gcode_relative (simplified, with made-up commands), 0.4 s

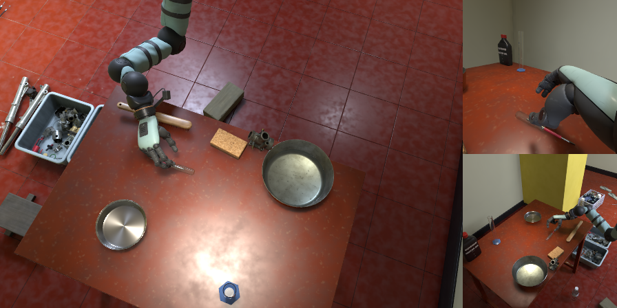R 537 143 89, 13 60 -79, 93 20 30, 43, tips 14 18 124, 23 76 125, 5 76 125, -11 40 66, -27 38 59. Base. Camera 860 450 1087, -36 -13 -92, -35 94 1

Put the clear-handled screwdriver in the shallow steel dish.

G91 G1 X1.3 Y8.6 Z-26.1 A10.5 B8.9 C-4.6 S43.3
